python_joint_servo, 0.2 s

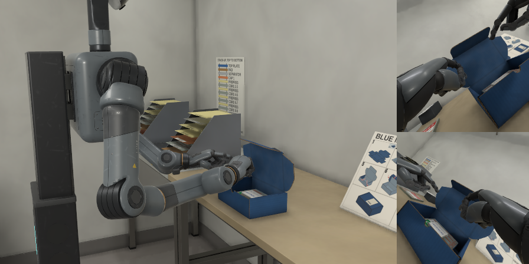R joints -15 26 -33 112 -8 1 22, 502 -65 936, 63 43 -65, 54 36 76, 0, tips 35 77 94, 29 104 123, 6 40 65, -13 38 59. L joints 14 60 -64 99 -90 -42 146, 518 132 905, 72 -29 -63, -60 20 -77, 0, tips 35 -77 95, 30 -110 121, 6 -40 64, -13 -38 60. Torso joints 737. Base. Camera -190 -1277 1344, 39 90 -18, 92 -40 -2
right.servo_j([-0.255, 0.462, -0.571, 1.958, -0.136, 0.024, 0.382])
right.gripper.move(0.000)
right.move_thumb(0.035, 0.077, 0.094)
right.move_index(0.029, 0.104, 0.123)
right.move_middle(0.006, 0.040, 0.065)
right.move_ring(-0.013, 0.038, 0.059)
left.servo_j([0.252, 1.050, -1.115, 1.728, -1.564, -0.729, 2.556])
left.gripper.move(0.000)
left.move_thumb(0.035, -0.077, 0.095)
left.move_index(0.030, -0.110, 0.121)
left.move_middle(0.006, -0.040, 0.064)
left.move_ring(-0.013, -0.038, 0.060)
torso.move(0.737)
base.move(0.000, 0.000, 0.000)

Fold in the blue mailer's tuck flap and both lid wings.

right.servo_j([-0.293, 0.470, -0.491, 2.017, -0.129, -0.120, 0.420])
right.move_index(0.029, 0.108, 0.122)
right.move_middle(0.006, 0.040, 0.066)
left.servo_j([0.212, 1.101, -1.049, 1.817, -1.305, -0.661, 2.343])
left.move_index(0.029, -0.110, 0.121)
